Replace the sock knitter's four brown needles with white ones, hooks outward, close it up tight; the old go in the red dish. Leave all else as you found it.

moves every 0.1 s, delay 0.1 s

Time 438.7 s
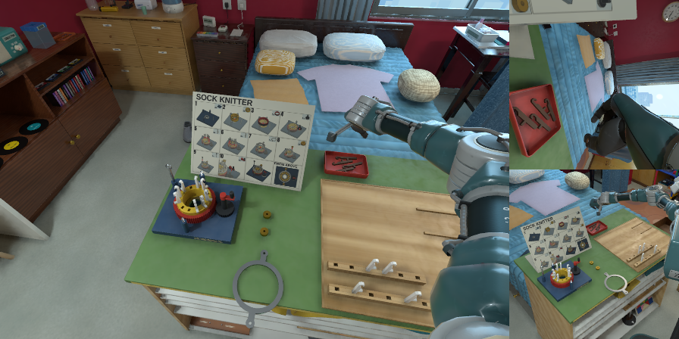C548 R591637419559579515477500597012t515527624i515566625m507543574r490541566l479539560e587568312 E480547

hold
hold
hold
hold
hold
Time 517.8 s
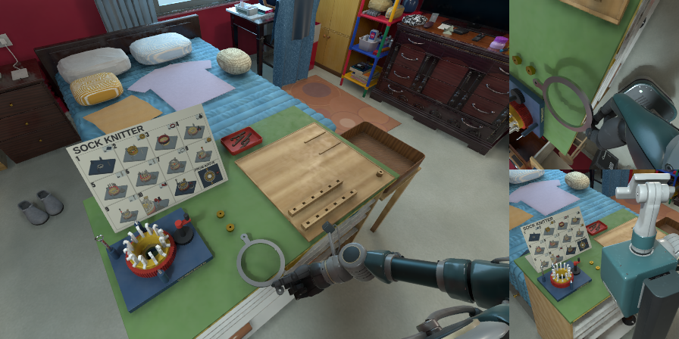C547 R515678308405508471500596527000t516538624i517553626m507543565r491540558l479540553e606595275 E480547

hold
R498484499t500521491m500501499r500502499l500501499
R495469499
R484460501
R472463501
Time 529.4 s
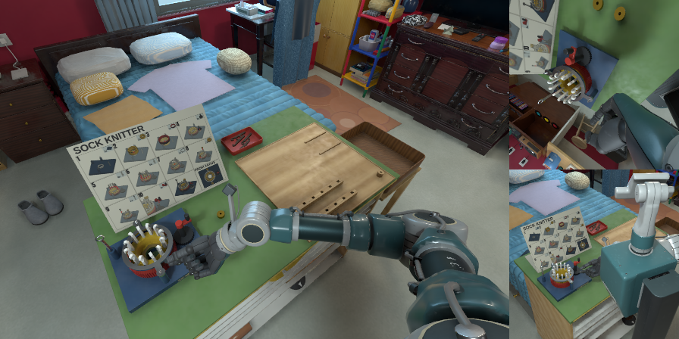C547 R453642309406506467500598518005t515532624i516561626m506544574r490540566l479539560e578605302 E480547

hold
R499500498
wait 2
Rt500496501i500506501m500500504
Rt499482503i499521502m499503520
Rt500467502i505535501m498523542
Rt500461498i505536498m497553545
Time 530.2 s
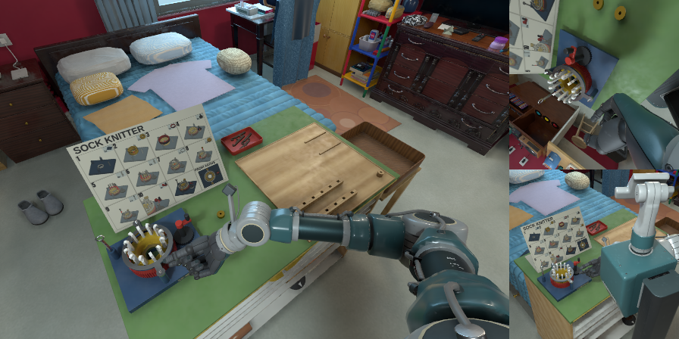C547 R453642309406506466500598518021t515523626i515574628m506544586r490540566l479539560e578605302 E480547

Rt501471496i506525496m501556531
Ri505512497m502538510
Rt500494498m502519500
Rm501508499
R500500500500499499500t500502501i501497501m500498500
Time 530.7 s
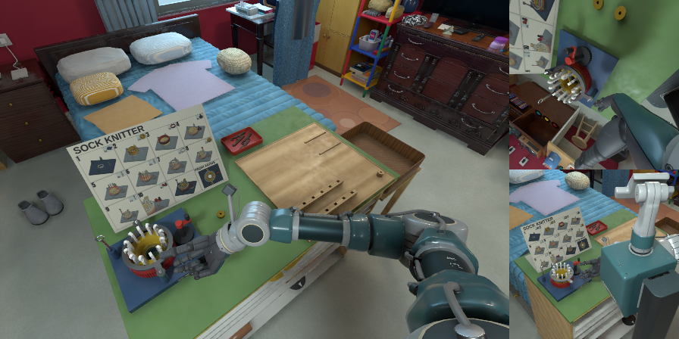C547 R453642309406506466500598518096t515488623i523606624m506603626r490540566l479539560e578605302 E480547

R501501508502492495500t500508501i500490501m500489500
R503501517505483490500t500514501i500489501m500488500
R504501527509475486500i500489500m500489500
R504502530511470484500t500510501i500490500m500488500
R505502532514467484500t500504499i500489500m500488500
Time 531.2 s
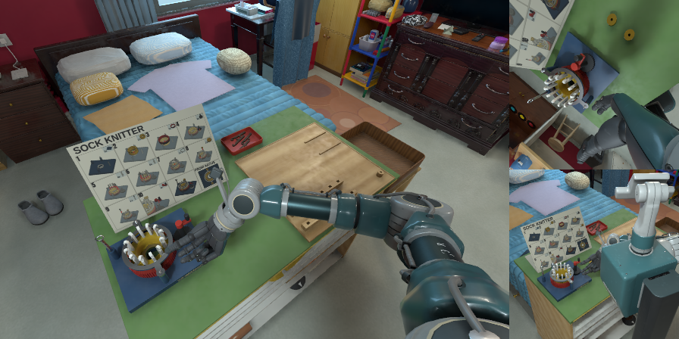C548 R456644318423526442509595529072t515503626i524591626m506590626r490540566l479539560e569599312 E480547

R505501531516466484500t500502498i500489500m500488500
R505501531518466486500t500507499i500490500m500488500
R504502530519466488500t500511500i500489500m500489500
R505503529520466491500t500512500i500493500m500495500
R505502528522467493500t500511500i500494500m500496500e474480513
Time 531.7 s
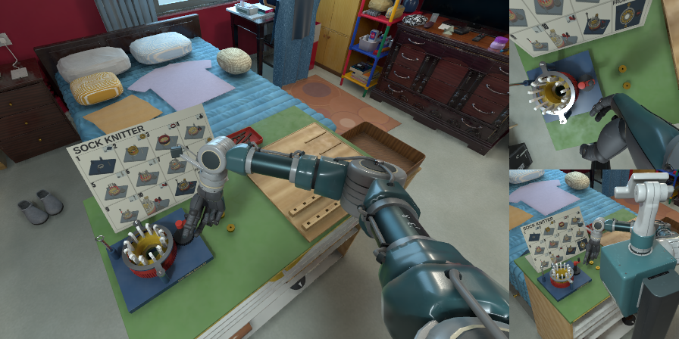C548 R460646332469555423505582557048t515511624i524576626m506573626r490540566l479539560e553591321 E480547

R506502528523467496500t500502500i500498500m500499500e483482510
R506503527523467498500t500504499i500495499m500495499r500500499l500500499e490485507
R507505526522466501500t500501500i500498500m500499500r499500500l501500500
R507506526522466504500t500505500i500499500l501500500
R508509525521467506500t500503500i500499500m501500500l500500501
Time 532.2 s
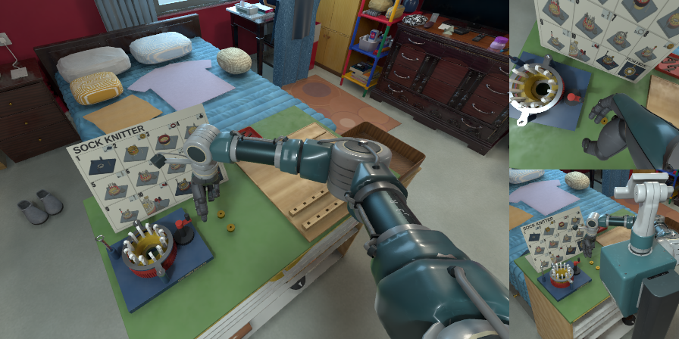C548 R466650348514584448462553576035t515520624i524570625m506570625r490540566l479539560e547583326 E480547

R508512523520467508500t500512498i500495499m500496498r500501498l500500498
R508515521519467511500t500501500i500499500m500500499r501500500l499500500
R509518520518466513500i500502500m500502500l501500500e525508492
R509520519516466516500t500496501r500500501l500500501e524510491
R509523518514468517500m500502501
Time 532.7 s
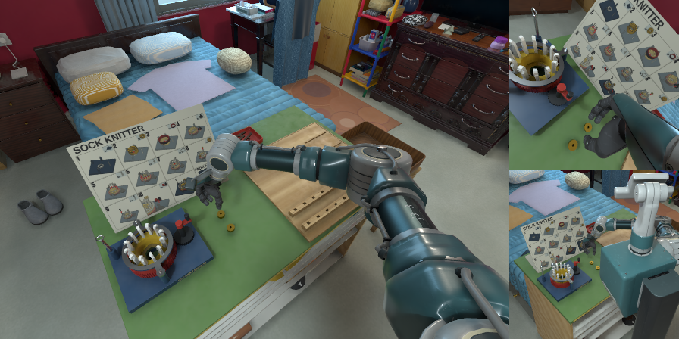C548 R470657360517597484420523555031t515524624i524569625m506570625r491540566l479539559e554585324 E480547

R508527516511474515500
R506531513507481511500
R503531507503490506500
R500527501
R499515498
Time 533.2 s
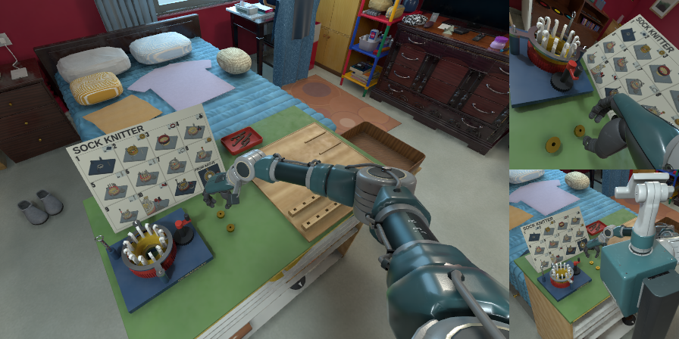C548 R472671367501600499403501525033t515523624i524571625m506571625r490540566l478539560e558594319 E480547

R499505498
hold
hold
R498508499
R497516499
R497520498
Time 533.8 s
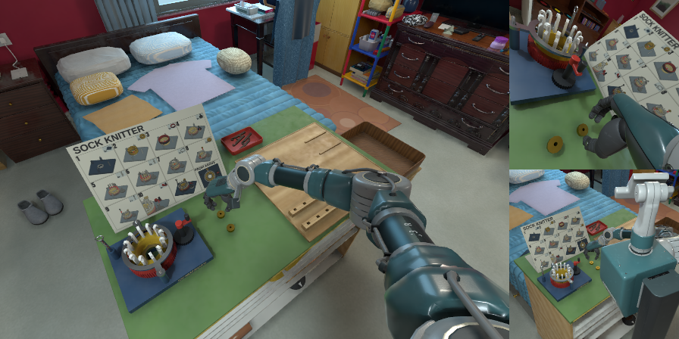C548 R472676367500600499403501526033t515523624i524571625m506571625r490540566l478539560e555598317 E480547

R498516499
R499513498
R500511498
hold
R499502499
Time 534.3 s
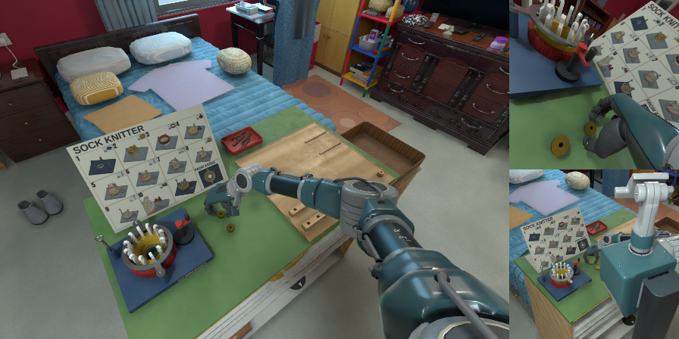C548 R472684367500600499403501526033t515523624i524571625m506571625r490540566l478539560e552601316 E480547

R500499499501500500500
hold
hold
hold
Rt500505500i500496500m500495500
hold
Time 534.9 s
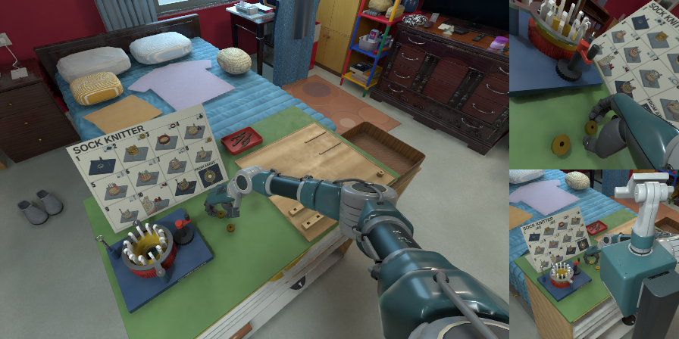C548 R472684367500600500403500525033t515523624i524571625m506571625r490540566l478539560e552601316 E480547

Rt500505500i500496500m500495500
R499499499t500504500i500496500m500495500
Rt500504500i500496500m500495500
Rt500499500i500496500m500495500
Rm500500499
Rt500507498m500497498l501500499
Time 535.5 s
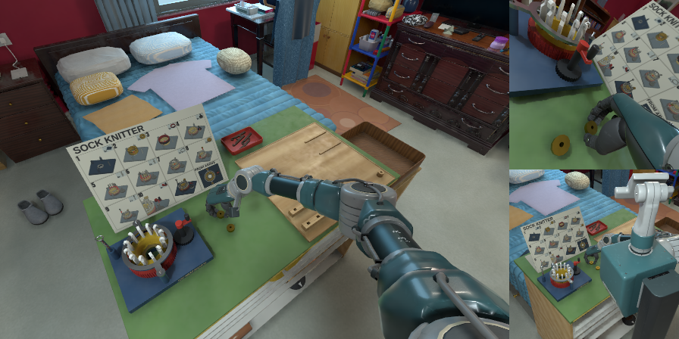C548 R471684367500600500403500525022t515527625i524564625m506563626r490540566l478539560e552601316 E480547

R500496498t501516496i499496499m500495498r500500497l501500497
R500488498t502520494i499494498m500492497e504492504
R499482499i499493497r500500497
R499480499t501516495i499491497m499490496r500500497l501500497
R500485498
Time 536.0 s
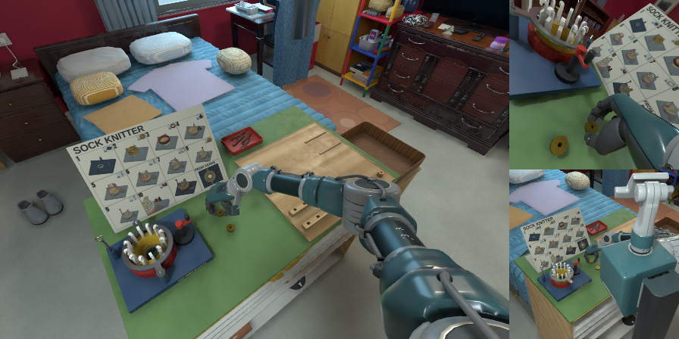C548 R471679367500600500403500526018t516530624i524564625m507563625r490540563l479539557e555598317 E480547

R500491499r500500497
Rm500491497r500500497l500500498
hold
hold
R499483496m500491496r500501498l500501498
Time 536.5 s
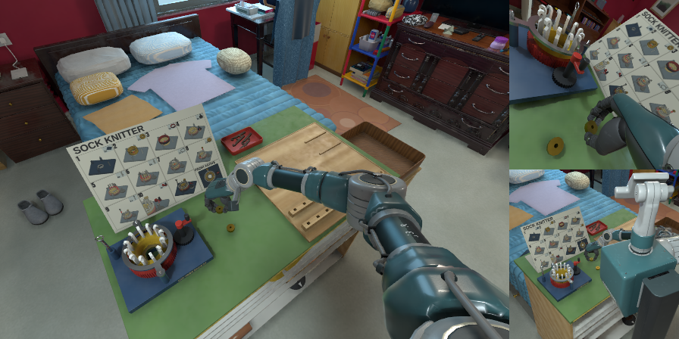C548 R471677367500600500403500526018t516530624i524564625m506562625r490540559l479539553e555597318 E480547

R499467493500497500500
R498455486500486500500
R496456477500473500500r499501499l500501499
R493458469500463500500e500485507
R490462464500459500500
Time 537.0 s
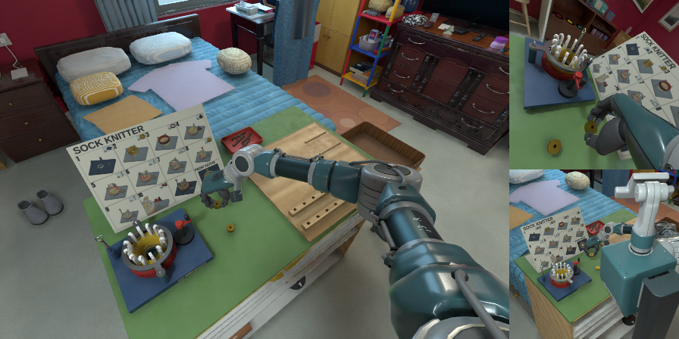C548 R470660361500600501400500502018t516530624i524564625m506562625r490541557l478541551e560590320 E480547

R484469460500457500500r500502499l500501500
R478477457499457500500
R471488456499457499500
R467497457500457499500e450500507
R464502458500457499500e443500504
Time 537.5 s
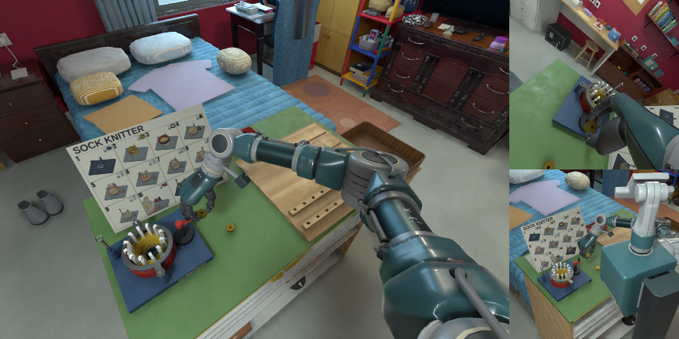C548 R461648342500600500424500435018t516530624i524564625m506562625r490543556l478542551e545588324 E480547

R465503459500458500500e441501500
R466501457499458500500e439500496
R468500456500459500500e440497493
R471500456500460499500
R476504460500465499500
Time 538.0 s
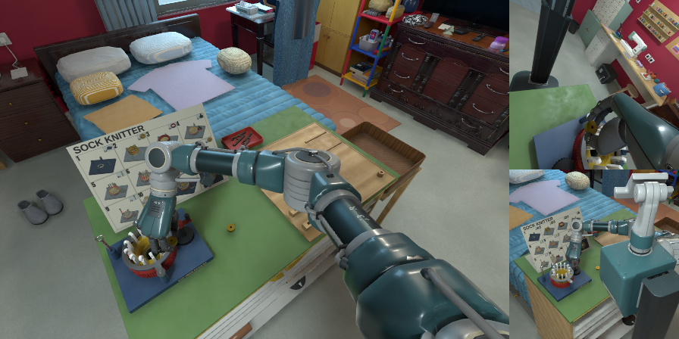C548 R444649321499600500487500401018t516530624i524564625m506562625r490543556l478542551e517587322 E480547

R485512473500478500500
R493519487
R500515497
R500507499
hold
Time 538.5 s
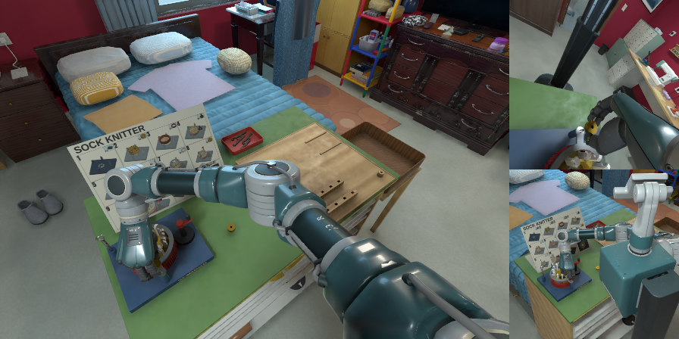C548 R439655312500600500513500401018t516530624i524564625m506562625r490543556l478542551e508590318 E480547

hold
hold
R500503499
R500507499
R500510498
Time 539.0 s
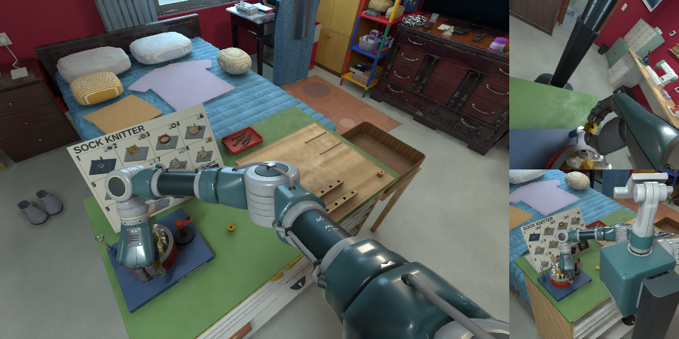C548 R439656313500600500513500401018t516530624i524564625m506562625r490543556l478542551e508590318 E480547

R500509498
hold
hold
R500500499
hold
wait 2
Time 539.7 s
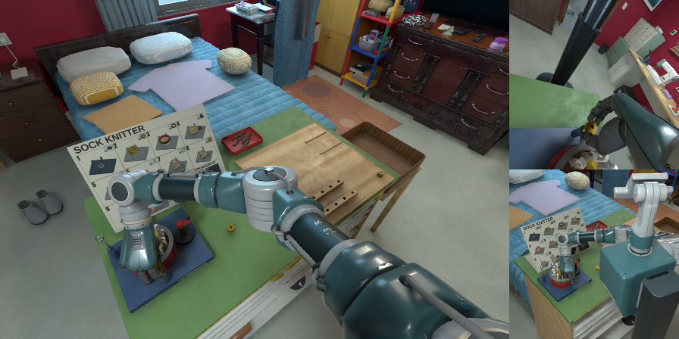C548 R439659312500600500513500401018t516530624i524564625m506562625r490543556l478542551e508592317 E480547

hold
R499501499
R499503499
R500504499
R500504499
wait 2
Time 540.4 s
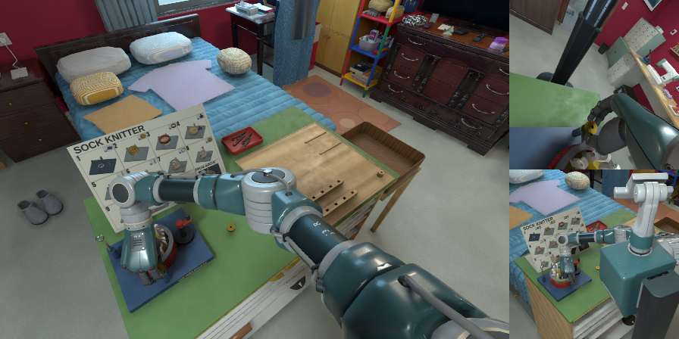C548 R439661313500600500513500401018t516530624i524564625m506562625r490543556l478542551e507592316 E480547

hold
R500500499
R500502499
hold
hold
hold
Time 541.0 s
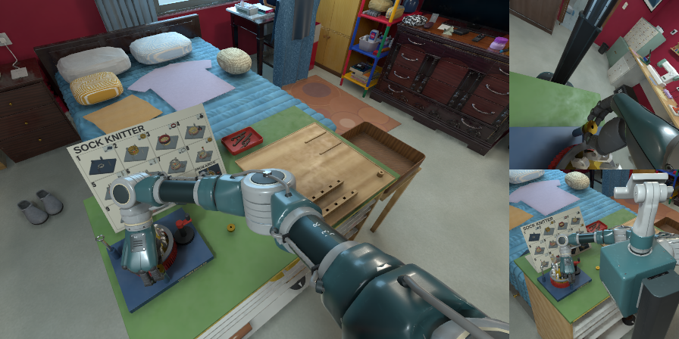C548 R439662313500600500513500401018t516530624i524564625m506562625r490543556l478542551e507593316 E480547

R500500499
R500501499
R499502499
R499502499
hold
R499500499
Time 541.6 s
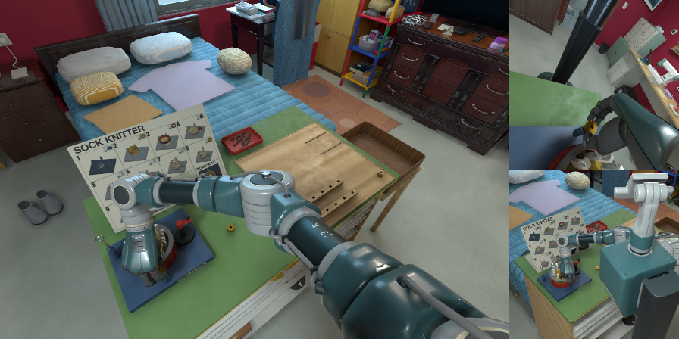C547 R439663313500600500513500401018t516530624i524564625m506562625r490543556l478542551e506593316 E480547

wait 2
R500500499501521500500e519503507
R500500499501543500500
R501500500500556500500
R501500500499557501500e556510507
R501500500500556501500
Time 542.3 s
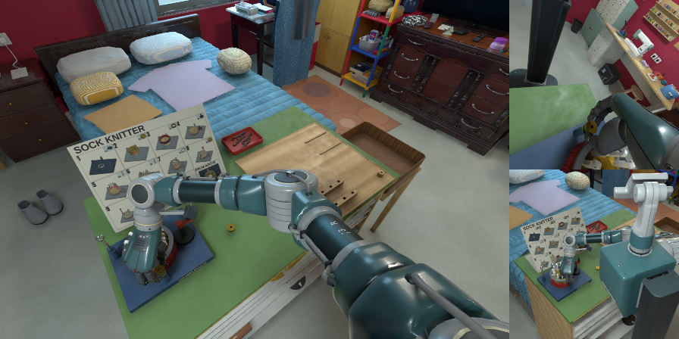C548 R439663312501600501467501406018t515530624i524564625m506562625r490543556l478542551e520596319 E480547

R501500500500555501500
R500500499500552501500t502515496i498490497e540512495
R500500499500550501500e533528482
R500500499500550501500e525543469
R501500500500551500500
